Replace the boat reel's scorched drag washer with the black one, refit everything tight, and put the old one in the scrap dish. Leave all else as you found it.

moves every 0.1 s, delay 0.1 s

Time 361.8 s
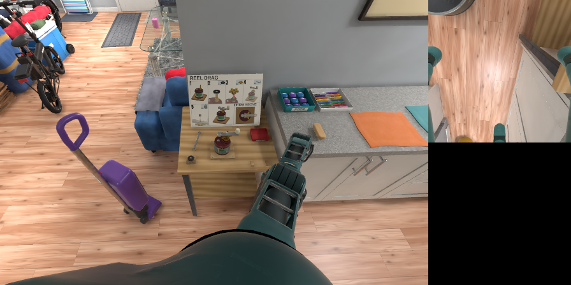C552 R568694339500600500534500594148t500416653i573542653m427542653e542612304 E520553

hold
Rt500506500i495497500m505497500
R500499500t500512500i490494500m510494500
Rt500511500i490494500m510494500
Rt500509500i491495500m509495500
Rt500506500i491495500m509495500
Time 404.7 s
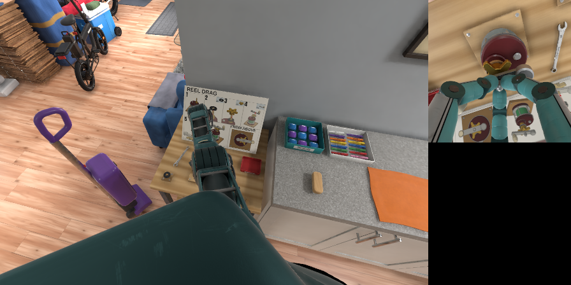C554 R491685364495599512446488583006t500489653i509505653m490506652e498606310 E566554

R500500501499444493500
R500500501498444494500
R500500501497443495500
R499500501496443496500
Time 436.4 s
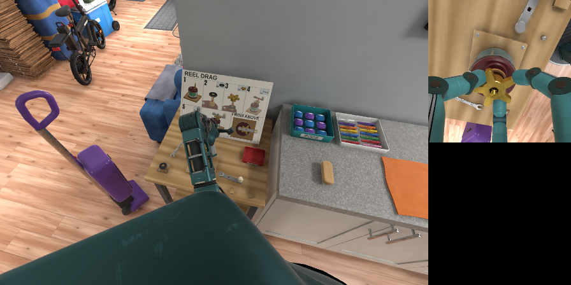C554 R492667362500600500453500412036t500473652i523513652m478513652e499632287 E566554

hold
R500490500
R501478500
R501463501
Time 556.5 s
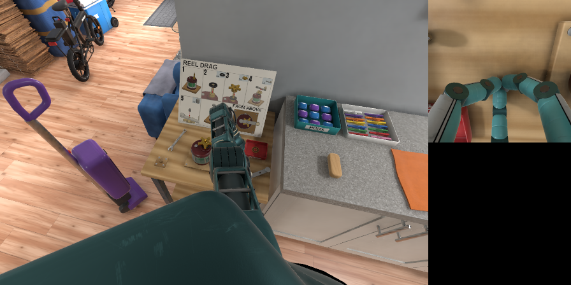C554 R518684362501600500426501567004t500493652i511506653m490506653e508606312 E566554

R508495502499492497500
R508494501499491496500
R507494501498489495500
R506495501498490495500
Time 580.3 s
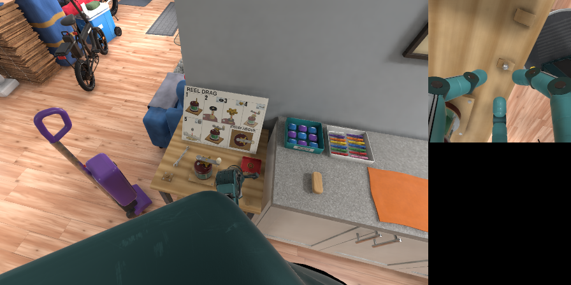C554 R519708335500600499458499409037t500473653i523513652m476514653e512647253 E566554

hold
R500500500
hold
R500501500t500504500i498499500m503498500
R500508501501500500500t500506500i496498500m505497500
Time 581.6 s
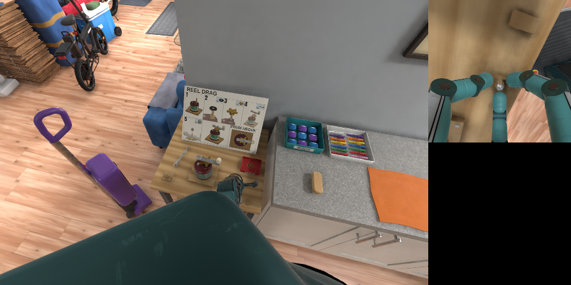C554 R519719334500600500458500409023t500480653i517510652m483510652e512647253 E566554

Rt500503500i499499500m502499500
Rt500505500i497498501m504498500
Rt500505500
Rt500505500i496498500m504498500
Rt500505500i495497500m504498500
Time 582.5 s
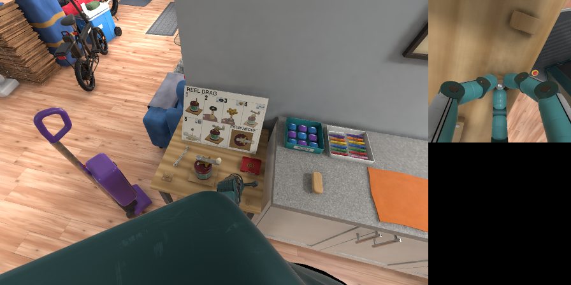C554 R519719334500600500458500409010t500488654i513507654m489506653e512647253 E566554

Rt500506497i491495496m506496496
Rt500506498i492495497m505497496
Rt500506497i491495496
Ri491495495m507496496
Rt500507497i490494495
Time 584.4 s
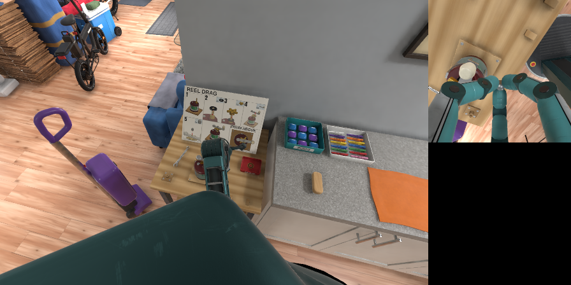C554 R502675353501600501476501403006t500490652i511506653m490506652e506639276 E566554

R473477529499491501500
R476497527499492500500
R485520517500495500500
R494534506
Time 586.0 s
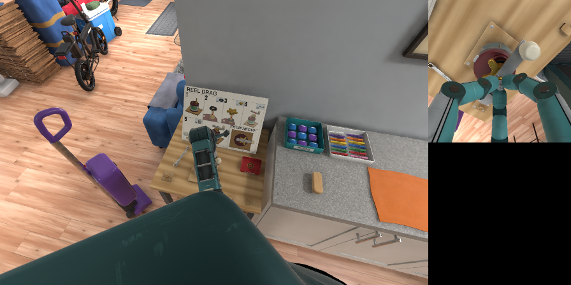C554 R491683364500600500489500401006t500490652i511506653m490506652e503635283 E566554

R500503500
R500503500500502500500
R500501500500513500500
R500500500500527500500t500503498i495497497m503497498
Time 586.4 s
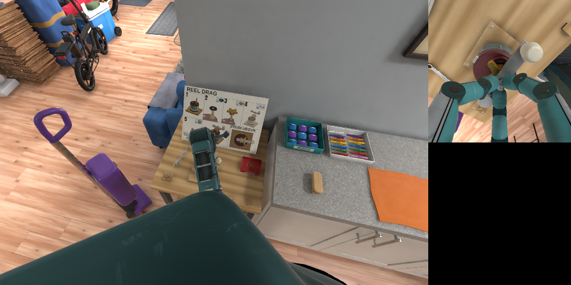C554 R491685364500600500488500401006t500490652i511506653m490506652e503635283 E566554

R501499499500539500500m503497498
R501499500500545500500t500504498m504496498
R500499500500549500500t500505498i495497497m505496497
R500499500500550500500i494497497m506495497
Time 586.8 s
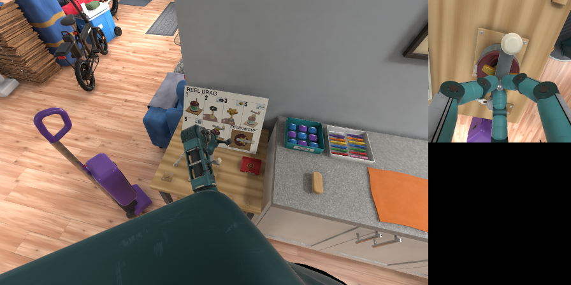C554 R491685364499600500436500423006t500490652i510506652m489506652e498630288 E566554

R500499500500550501500t500505498i493496497m506495497
R500499499501550501500m506495497
R500499499503549502500m506495497
R500500499504549503500m506495496
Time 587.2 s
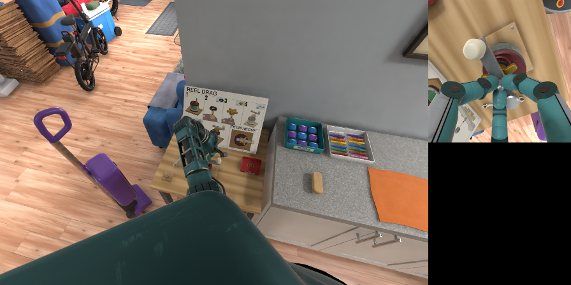C554 R491685364499600502401499483006t500490652i510506653m490506652e494621298 E566554

R501500499504549504500m506495496
R501499499503549504500m506495496
R500499499502549505500m506495496
R500500499502550506500m506494496
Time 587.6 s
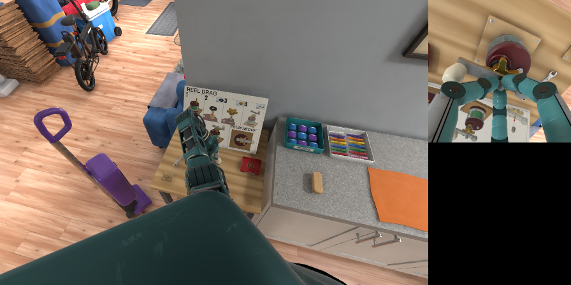C554 R491685364497600509414493550006t500490652i510506653m490506652e495612306 E566554

R500500499501549507500i494497496m506494496
R500499499500549507500m506494496
R500499500499549507500i494497497m506494497
R500499500498549507500m506494496
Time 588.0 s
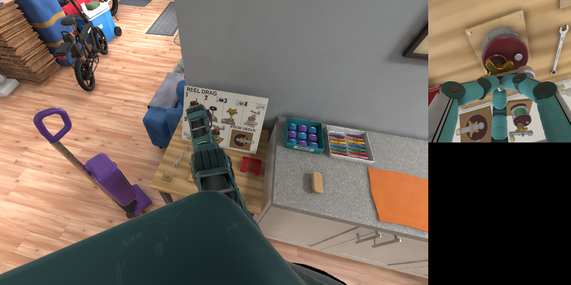C554 R491685364496599513467487593006t500490652i510506652m490506652e499605311 E566554

R500499500497549507500t499505497m506494496
R500499500496549507500m506494496
R500500500496549506500m506494496
R500500501495549505500m506494496
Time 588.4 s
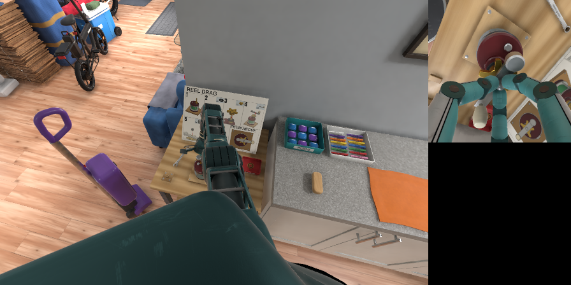C554 R491685364496599511536491593006t500490652i511506653m490506652e506609310 E566554

R500499501494549505500m506494496
R500499501494549504500m506494496
R500500501494549503500m506494496
R500499501494549502500m505494497
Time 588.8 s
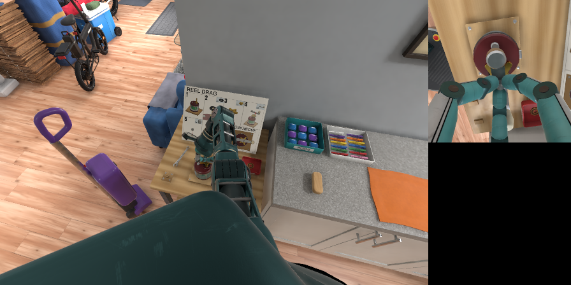C554 R491685364497600505587500549006t500490652i510506653m490506652e511618303 E566554

R500499501494549501500m505494497
R500499501495550501500m506494496
R500500500497549501500i494497497m506494496
R500500500498549500500t499506498m507493495
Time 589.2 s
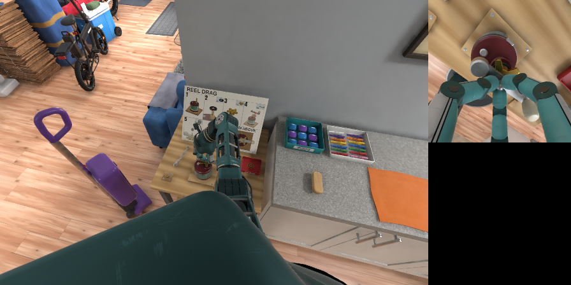C554 R491684364497600500599503490006t500489652i510506653m490506652e511625297 E566554

R500500500499549500500m506494496
R500500500499549500500t499506498m506493496
R500500500499543500500t499505497m506494496
R500500500499534500500t499505497i495497497m506493495
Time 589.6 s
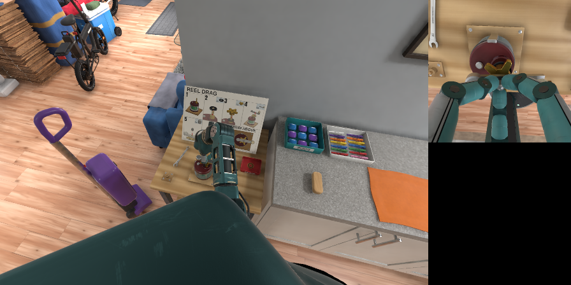C554 R491685364496600500564502423006t500490652i510506653m490506652e509634285 E566554

R500500500499520500500m506494496
Rt499505498m506493496
R500499500500501500500t500503499i496498498m504495498
Ri496498498m504495497
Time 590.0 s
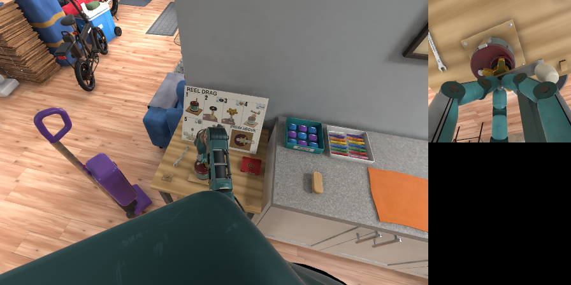C554 R491685364496600500543501410006t500490652i511506653m490506652e508635283 E566554

Ri497499499m504496498
R501499499500497500500t500501499i499499499m501499499
R501499499500494500500t500500499i501500500m499500500
R501499499500492500500t500499500m499501500
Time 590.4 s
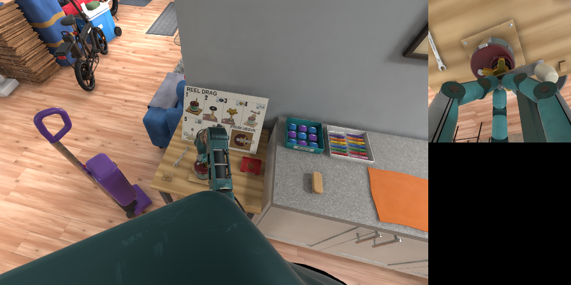C554 R491684364496600500547502412008t500489652i511507653m489506653e508635283 E566554

R501499499500489500500t500498500i502501500m498501500
R501499499501479500500t500498500i502501500
R500500499501466500500t500496500i504502500m497502500
R500500500501454501500
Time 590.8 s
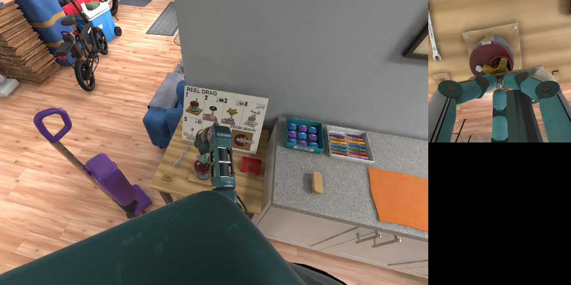C554 R491684364496600500570502429013t500486652i513508653m487507653e509633286 E566554

R500499501502446501500
R500499501504442501500t500499500
R500500501505440500500t500499500
R500500500506441500500
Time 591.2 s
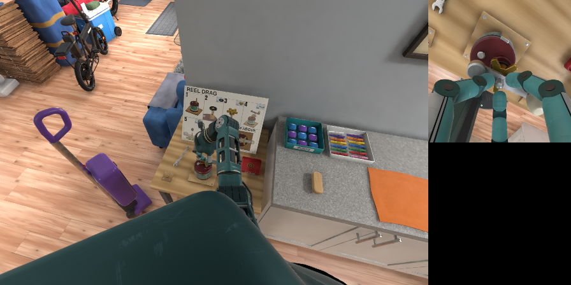C554 R491684364496600501600504500018t500484652i515509653m485508653e512624297 E566554

R500499499507441499500
R500499499508441498500
R500499500508441497500
R499499500508441496500
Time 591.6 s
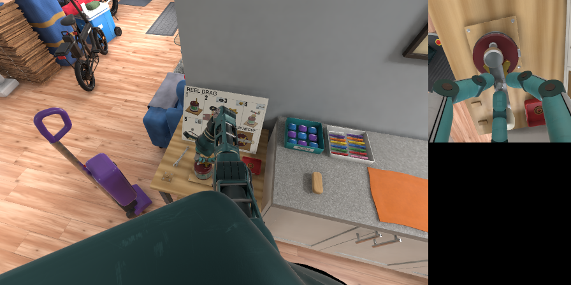C554 R491684364495600507574499567018t500483653i516509653m485509653e510615306 E566554

R499499499507441495500
R499499499506441494500
R499499499505441493500
R499500500504441492500
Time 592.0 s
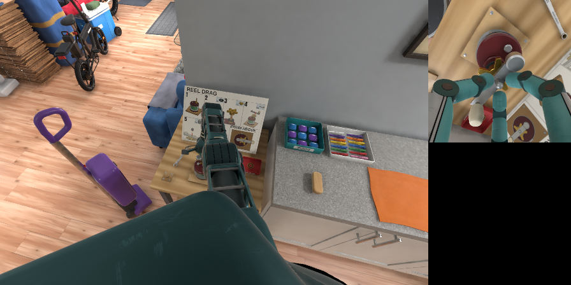C554 R491684364493599512500488599018t500483653i516509653m485509653e504604312 E566554

R500500500503441492500
R500500501501441493500
R499500500500441493500
R499500501500441494500
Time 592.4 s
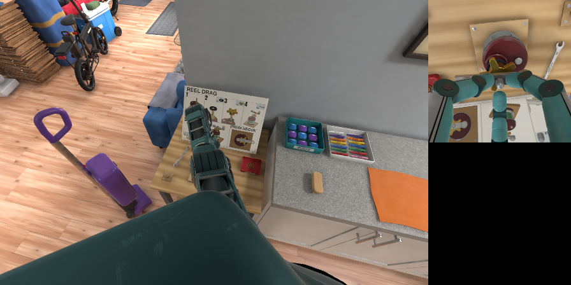C554 R491684364493599508419490558018t500483653i516509653m485509653e496610307 E566554

R499501500499441495500
R500501500498441496500
R500500500498440497500
R500501500500440498500
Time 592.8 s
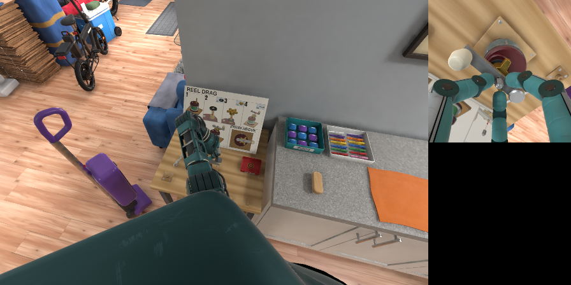C554 R491684364495600501401495489018t500483653i516509653m485509653e495619300 E566554

R501501500502443499500
R501501499502452500500
R501500499502463500500
R500500500502479500500
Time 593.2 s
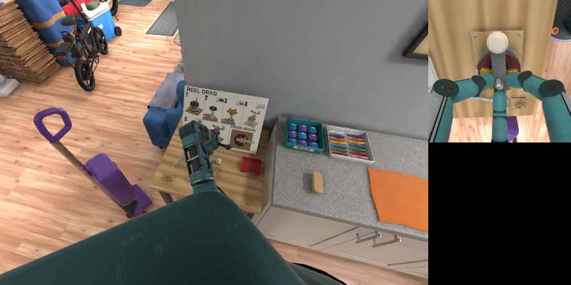C554 R491684364496600499434497425018t500483653i516509653m485508653e498630289 E566554

hold
hold
hold
R500501500500498500500t500503500i497498500m503499500
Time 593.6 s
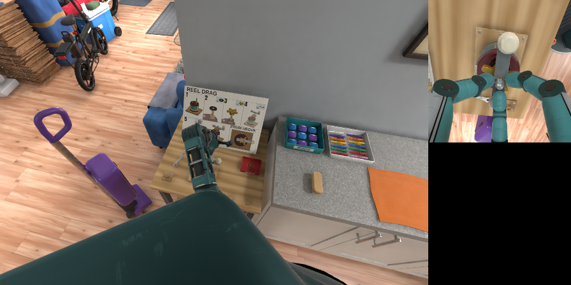C554 R491684364496600500444498417018t500483653i516509653m485508653e500632286 E566554

R500501499500496500500t500505500i495497500m504497500
Rt500505500i495497500
R500500500500501501500t500505500i494497499m505497500
R500500500499513501500t500505500i494497499m505497500
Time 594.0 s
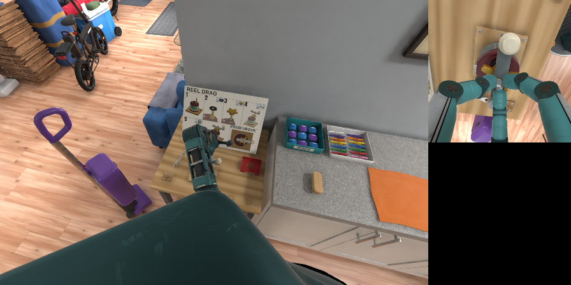C554 R491685364496600500446498416008t500488653i511506653m489506653e500633286 E566554

R500501500498527500500t500501499i498499499m501499499
R500501500498539500500t500504497i495497497m505497496
R500501500498545500500t500506496i492495495m508495494
R500500500499547501500m508495496
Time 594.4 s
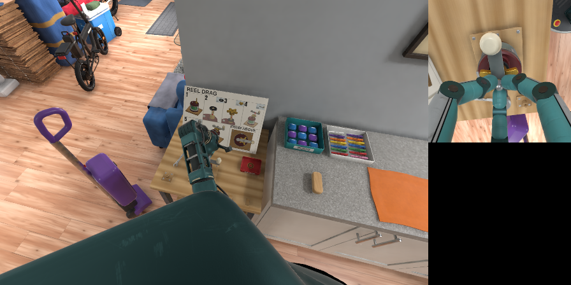C554 R491685364495600500417496444007t500488652i510506653m490506653e498629290 E566554

R500499500500548501500i493496496m507496496
R500499499501549502500
R500499499502549503500
R500500499501549504500
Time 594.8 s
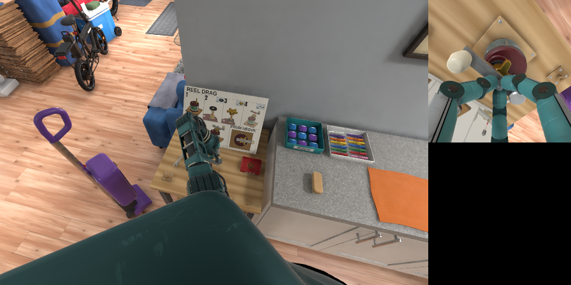C554 R491685364494600504401493509006t500489652i509505652m490506652e495620299 E566554

R500500500501548505500
R501499500500548506500
R501499500499548506500
R501499500498548506500
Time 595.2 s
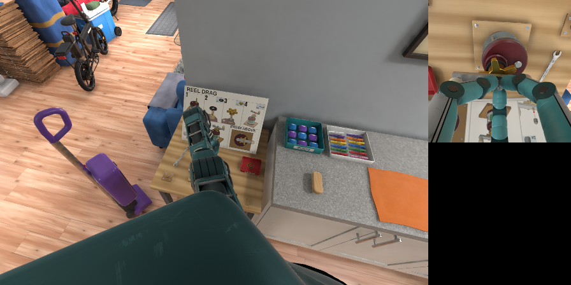C554 R491685364491599511435486575006t500489652i509505652m490506652e497609308 E566554

R500499500497548507500
R501499500496548507500
R501499500496548507500
R501499500495548506500
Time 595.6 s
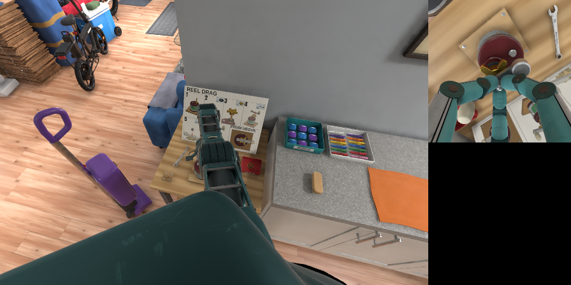C554 R491685364491599512498488599006t500489652i509505653m490506652e503604312 E566554

R501500500494548506500
R500500501492548506500
R500500501492548506500
R501499500492548505500
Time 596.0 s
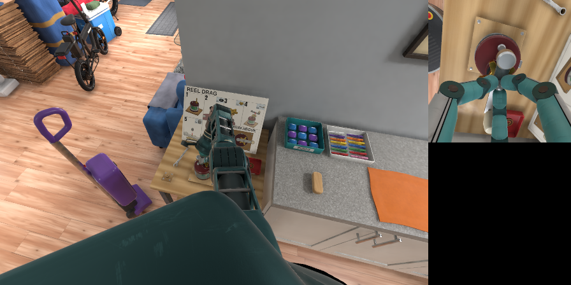C554 R491685364491599508562500578006t500489652i509505652m490506652e510609310 E566554

R501500500492547503500
R500500500490547502500
R500500501490548502500
R500500500492548501500
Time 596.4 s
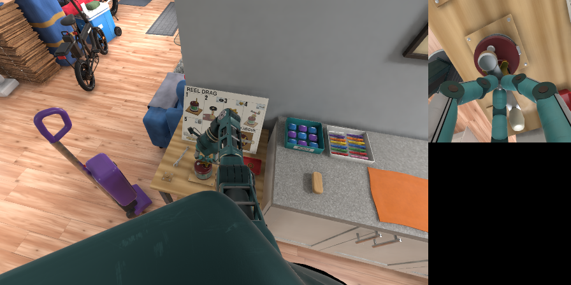C554 R491685364491600501597509522006t500489652i509505652m490506652e513619302 E566554

R500499500493548500500
R500499499494548500500
R500500499495548500500
R500500499496548500500
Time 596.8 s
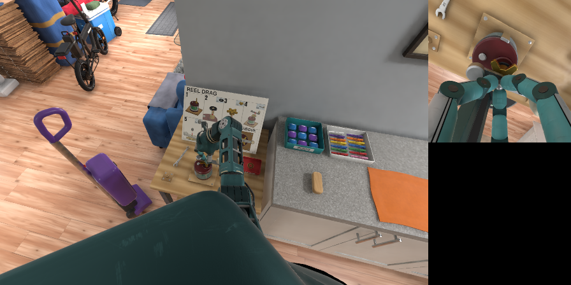C554 R491685364490600498589508455006t500489652i509505652m490506652e512630291 E566554

R500500499496547500500
R500500499496542500500
R500500500496534500500
R500500500498520500500
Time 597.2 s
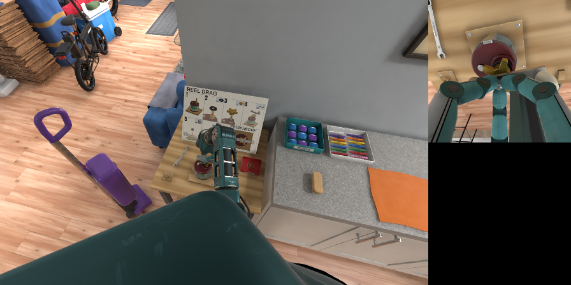C554 R491685364489599498549504413006t500489652i509505652m490506652e510635284 E566554

hold
R500500500500501500500m506495497
hold
Rt500504498i495497497m505496497
R500499499500497500500t500501499i498499499m502499499
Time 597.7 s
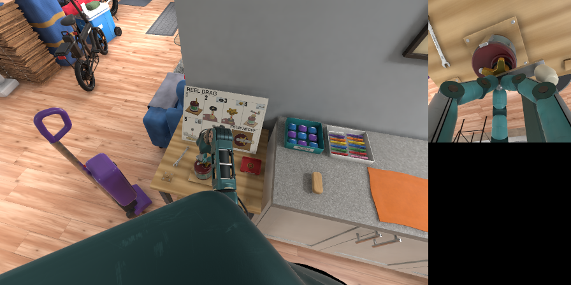C554 R491685364489599499543503410006t500489652i509505652m490506652e509635284 E566554

R500499499501495500500t500499500i501500500m500500499
R500499500501492500500t500499500i501501500m499501500
R500499500501489500500t500498500i502501500m498501500
R500499500502478500500t500498500i502501500m498501500
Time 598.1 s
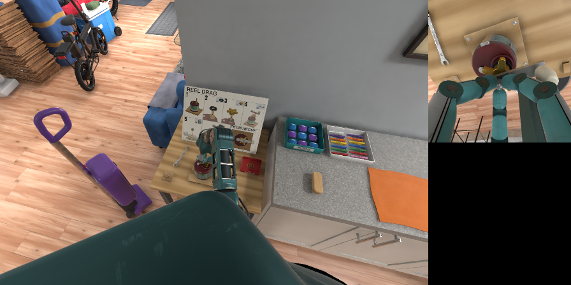C554 R491685364489599499549504413009t500487652i511506653m489506652e510635284 E566554

R500500499503466501500t500496500i503502500m497502500
R500499500505454501500i503502500
R501499501506447501500
R500499501507442501500t500499500
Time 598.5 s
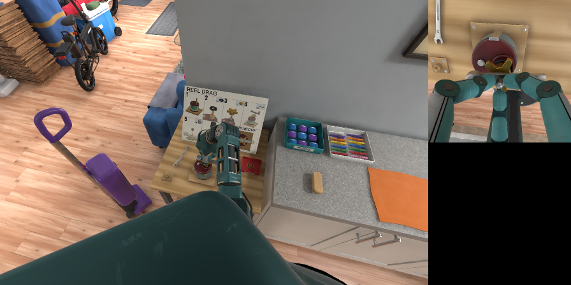C554 R491684364490599499587508451016t500483652i514508653m486508652e513629292 E566554

R500499500508441501500
R500499500510442500500
R500500500512442500500
R500500499512441499500
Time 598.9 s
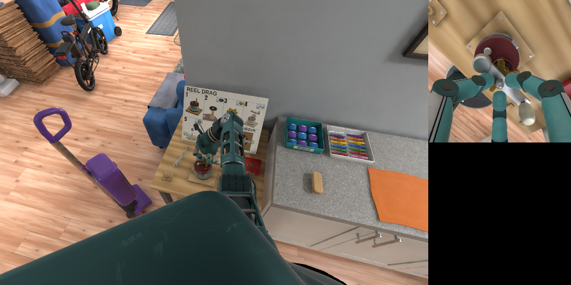C554 R491684364489599501597510521017t500483652i515508653m485508652e513620301 E566554

R499499499512442498500
R499499499512442496500
R499499499511442495500
R499499499510442494500
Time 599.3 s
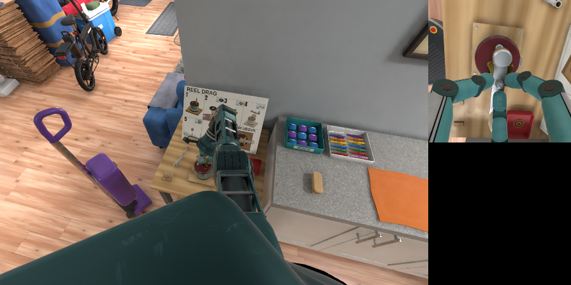C554 R491684364487599510550498586017t500483652i515508653m485508652e510608310 E566554

R499499500509442493500
R500500500508441493500
R500500501507441493500
R500500500505441493500
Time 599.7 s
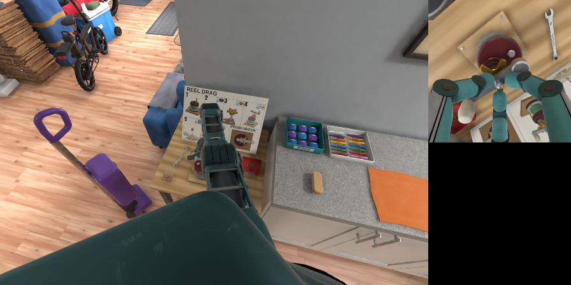C554 R491684364486598511461484591017t500483652i515508653m485508652e501607310 E566554

R499500501504441493500
R499500501504441494500
R499500501503441495500
R500500500502441496500
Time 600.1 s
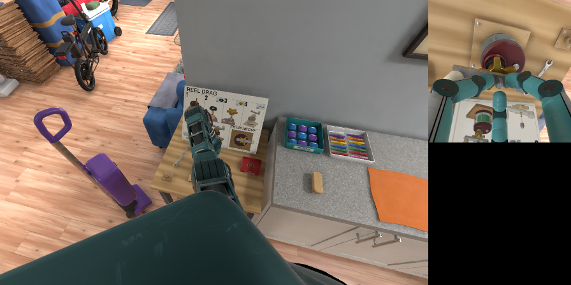C554 R491684364487599506410486540017t500483652i515508653m485508652e497615304 E566554

R500500500501440497500
R500501500503441499500
R500501500505443500500
R501501499506452500500
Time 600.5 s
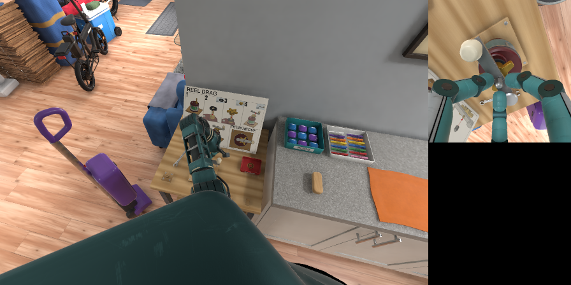C554 R491684364489599498414489450017t500483652i515508653m485508652e499628291 E566554

R501501499505464500500
R500501500503479501500
hold
hold
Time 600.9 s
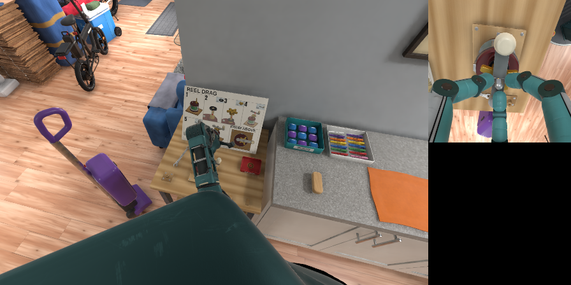C554 R491684364490599498444493417017t500483652i515508653m485508652e501632287 E566554

R500500500
R500500500500500500500t500503500i497498500m502499500
R500500499500497500500t500505500i495497500m504498500
R500499499501495500500t500505500
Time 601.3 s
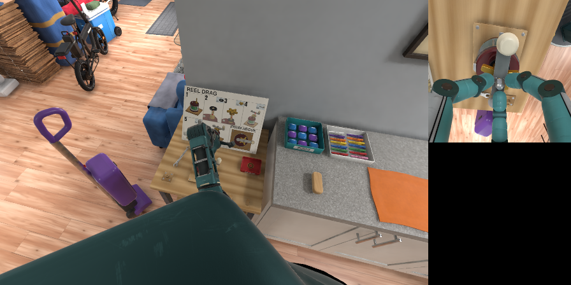C554 R491685364490599498445493417015t500484652i514508653m486508652e502633286 E566554

R501499500501496500500t500505500i495497500m504497500
R501500500500501500500t500501500i495497500m504497500
R500501500498513500500i499499500m505497500
R500501500497527500500t500503498i495497497m504498497
